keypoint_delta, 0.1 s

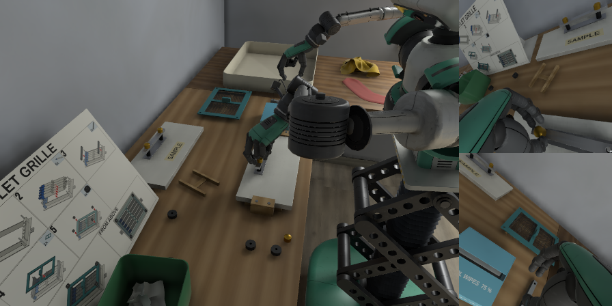R 232 483 1185, 0 100 1, -97 0 26, 34, tips 14 23 124, 24 71 126, 7 72 126, -10 40 66, -21 39 60. L 88 560 778, 0 100 1, 92 -1 40, 19, tips 15 -29 125, 24 -62 126, 6 -65 125, -10 -41 66, -22 -39 60. Camera 638, 0 57 82, 100 0 0

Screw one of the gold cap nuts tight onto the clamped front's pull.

R500500500504500499495500501t500500500i500500500m500500500r500500500l500500500 L501500502489501503512501490t500500499i500506500m500504501r500500500l500500500
